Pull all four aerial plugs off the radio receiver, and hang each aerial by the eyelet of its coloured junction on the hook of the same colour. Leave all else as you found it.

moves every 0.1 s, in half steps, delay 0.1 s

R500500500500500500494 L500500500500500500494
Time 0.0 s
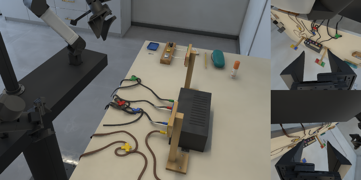C539 R430665408568544558473441576075 L467634506551563441527553581075

R530498504496506501500 L518514487507500499500
R576496514490514501494 L549534467514498494488
R613494519486520503500 L572552453521498493500
R623494518484520502494 L582560449521496496494
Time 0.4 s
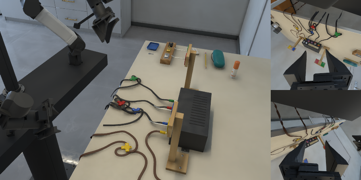C539 R438666409570548552479444580063 L473638502552565445529547583063

R616502513484520504500 L585560449521496496500
R610514513483520509494 L585556446521496493494
R608520516483522511500 L582556446523498491500
R610520516483522511494 L579558446523498491494
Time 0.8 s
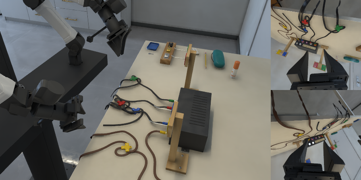C539 R464667412575556534494454588051 L492649489558569457529532590051

R609518515485522510500 L579554446521498490500
R608516513483520509494 L582546443521498490494
R606518515483520509500 L586542441521498490500
R606518515482522510490 L592538439518498487490
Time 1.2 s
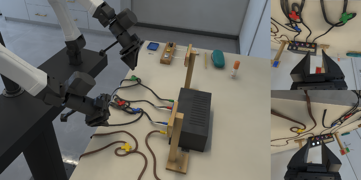C539 R485668414577562518508463593039 L507659479563571468529517594039

R605518516483522509500 L592538439520498486500
R606516515483520509500 L590542440521500487500
R606522506485520510500 L589544444520500489500
R607528499485520510500 L587548449517500491500
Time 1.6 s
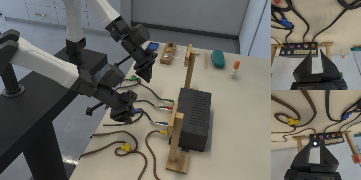C539 R504669416576565503520472594029 L522666469568569476529504596029

R602542491489514509500 L589554456511500494500
R590558485493506507500 L589558467
R565558483 L569548478
R531544483 L540528491
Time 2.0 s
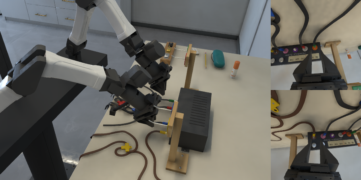C539 R524675416575566494527478594029 L538676461570568480529498596029

R506524486497500506500
L511502500
hold
hold
R514528489501502504500 L521516493497502509500
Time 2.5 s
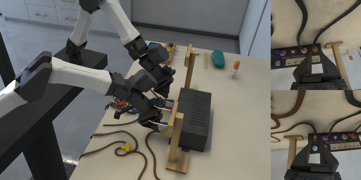C539 R526677414574567493528479594029 L540678461570569481529497596029

R528540483504504504500 L534530486496502516500
R532544484 L539534483497502514500
R525542489 L532530487499502507500
R514530494499500504500 L520522491
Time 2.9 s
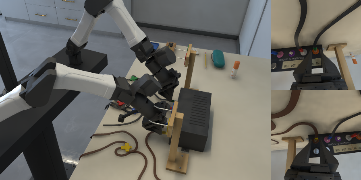C539 R532682412574567493530477593029 L546682458565573479530501595029

R504522496 L508514497
hold
R497518497501498504471 L503508500499502501471
hold
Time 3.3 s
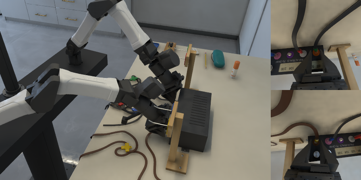C539 R533683412574567493530477593029 L547683457565573479530501595029

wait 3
R494520494499500504500
hold
hold
R472500511497494514500 L469504506507504513500
R446484529494488523500 L435502512513508524500
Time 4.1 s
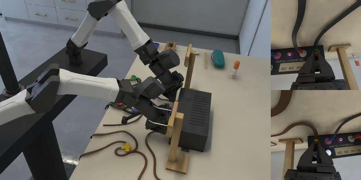C539 R533682413574567494529477593010 L547683457565573478531501595010

R424482529492486534500 L412504523517508534500
R403486533489484542500 L393504529520508542500
R405492533489484540500 L391502530520508542500
R434492524493486527500 L418502523514506531500
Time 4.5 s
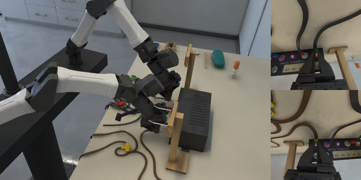C539 R521684416560580494527487595010 L537683460553583482533499594010

R460480512496490516500 L444502517510504521500
R482472502500496506500 L463500512
R513474487503504491500 L489500506500500497500
R537482480504510479500 L507500501494496486500
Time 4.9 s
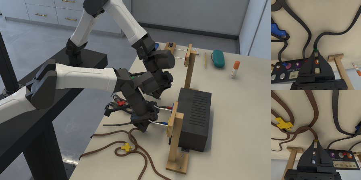C539 R514685417551586494525493597010 L529685463544589487534497594010

R548492474507512473500 L518502496491494477500
R547496476507510473500 L520502494490496476500
R531494488507508473500 L516502496490496476500
R520492500505508472513 L507498493489498477513
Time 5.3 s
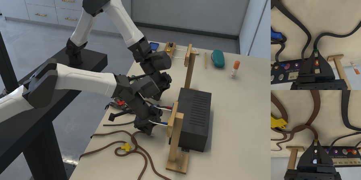C539 R520687414560580494528487595010 L531687463552584484532498595010

R507492496503508480500 L506494497491496483500
R504490493501506490500
hold
hold
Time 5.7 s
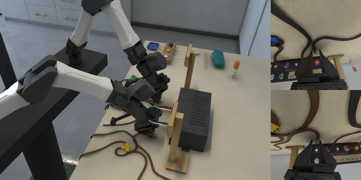C539 R522688414569572494529481594023 L532689462559578481531500595023

hold
hold
hold
hold
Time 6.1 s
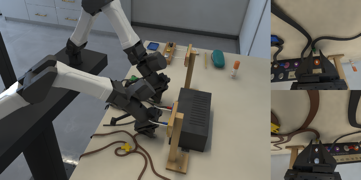C539 R522688415569572494528481594023 L532689462559578481531500595023

hold
hold
hold
hold
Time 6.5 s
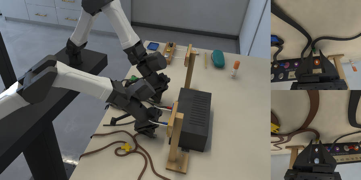C539 R522688415569572494528481594023 L532689462559578481531500595023

hold
hold
hold
hold
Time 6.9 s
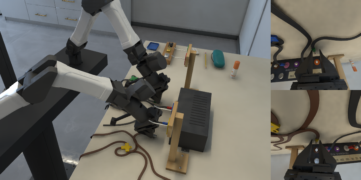C539 R522688415569572494528481594023 L532689462559578481531500595023

hold
hold
hold
hold
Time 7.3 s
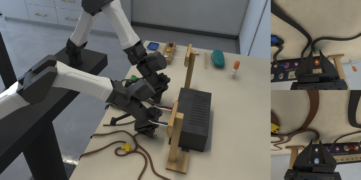C539 R522688415569572494528481594023 L532689462559578481531500595023

R509454508506502494506 L510452490493498496506
R517426520510500493500 L517422480487498499500
R531436534517502489500 L529430459476500499500
R546464548524504481500 L541464442469498497500
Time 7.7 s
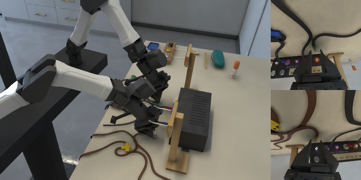C539 R523684416569572496529478593029 L532682460558578478530504595029

R553488552525504480500 L543490439467496499500
R551512548523502486500 L546506442470496499500
R543538525 L541522450480500500500
R531554503 L534534463
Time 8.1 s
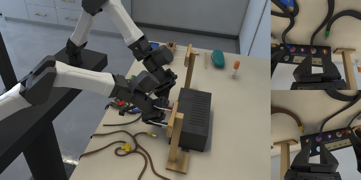C539 R533679423578563503528461588029 L540680449560572464530522593029

R511550500499498507500 L524526479
R504530496499500507500
hold
R501512496500500503471 L506500491496500499471
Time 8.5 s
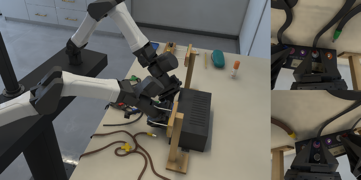C539 R536684424577564503528462588029 L542684446559572463530523593029

hold
hold
R496520490
hold
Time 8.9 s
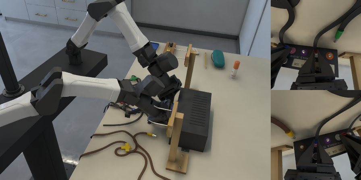C539 R536683424577563504527461588010 L542684446559572462530524592010

hold
hold
hold
hold
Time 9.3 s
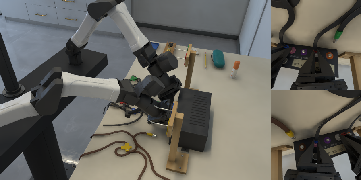C539 R536683424577563504527461588010 L542684446559572462530524592010

hold
hold
hold
hold
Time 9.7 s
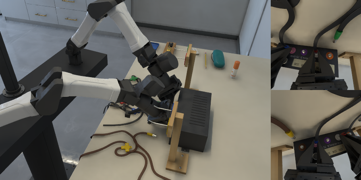C539 R536683424577563504527461588010 L542684446559572462530524592010

R469500512497494514500 L472498506503504511500
R442486530495486525500 L438494515509510525500
R414504527490482538500 L412496526513512535500
R393520529486480548500 L393500532514512542500
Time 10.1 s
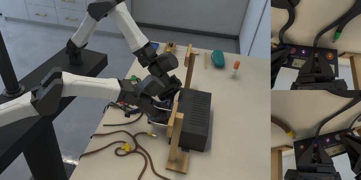C539 R535683426576565506526461588010 L541684446557573462531524592010

R407504526489484540500 L403500530512510537500
R436470513496486524500 L432500523507506527500
R466464489499492510500 L455498520504504518500
R476468470 L473498516503504511500
